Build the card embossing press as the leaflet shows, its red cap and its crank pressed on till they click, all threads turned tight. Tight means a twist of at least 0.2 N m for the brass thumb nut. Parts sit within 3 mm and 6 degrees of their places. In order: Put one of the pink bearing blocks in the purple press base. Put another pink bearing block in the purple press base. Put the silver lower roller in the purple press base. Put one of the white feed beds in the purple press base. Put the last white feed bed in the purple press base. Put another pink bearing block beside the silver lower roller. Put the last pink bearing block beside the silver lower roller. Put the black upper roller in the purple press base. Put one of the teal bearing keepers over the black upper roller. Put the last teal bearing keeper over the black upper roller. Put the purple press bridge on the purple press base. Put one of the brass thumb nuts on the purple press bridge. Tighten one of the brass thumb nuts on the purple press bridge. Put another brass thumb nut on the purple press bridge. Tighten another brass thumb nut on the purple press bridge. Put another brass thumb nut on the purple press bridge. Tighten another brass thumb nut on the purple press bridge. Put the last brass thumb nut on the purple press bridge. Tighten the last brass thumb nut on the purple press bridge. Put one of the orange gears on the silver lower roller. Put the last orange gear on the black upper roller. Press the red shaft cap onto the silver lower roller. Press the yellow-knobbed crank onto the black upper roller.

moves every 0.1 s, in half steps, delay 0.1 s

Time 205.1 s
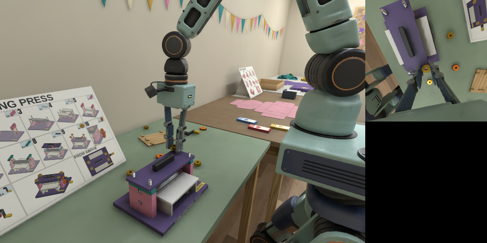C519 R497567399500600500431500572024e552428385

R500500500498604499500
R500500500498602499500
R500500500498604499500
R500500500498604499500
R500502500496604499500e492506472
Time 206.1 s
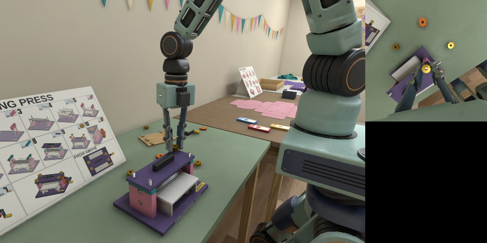C519 R497566399500600500588500547024e549430372

R501502498499604498500e490512464
R501502498499604498500
R501502498499604498500
R501502498499604498500
R501502498499604498500
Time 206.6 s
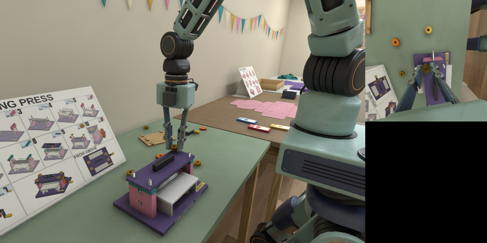C519 R497566399500600500584500445024e547434362

R501502498499602498500e488522457
R501502498499602498500
R500504500499604498500
R500504500499604498500
R500504500498604499500
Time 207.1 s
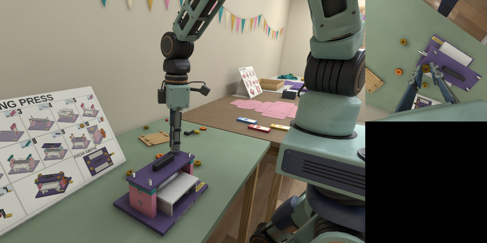C519 R497566399500600500512500401024e545439352

R500504500498598499500e487532460
R500504500498562499500
R500504500498522499500
hold
hold
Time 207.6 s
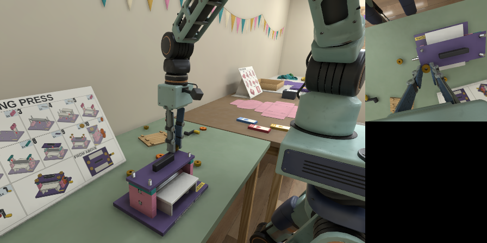C519 R497566399500600500448500415024e543444344

R500504500498482499513
R500504500498462499500
R500502500500430500500
R500498500499404502500
R502498501499390502500
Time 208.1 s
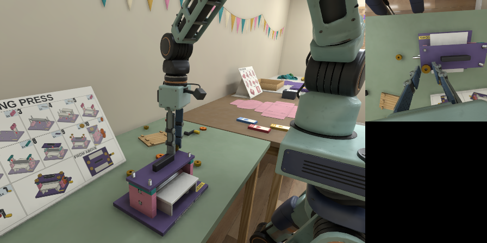C519 R497567399500600500473500404037e544442348

R501500502501388502500
R500500500501388502500
R500498500502390501500
R500498500500388500500e506484535
R500500500500390500500
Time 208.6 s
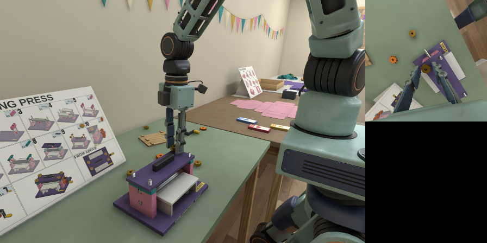C519 R497567399500600500576500435037e547434362

R500500500499388502500
R500500500499388502500
R500500500501388502500
R500500500502388501500
R500498500500390500500
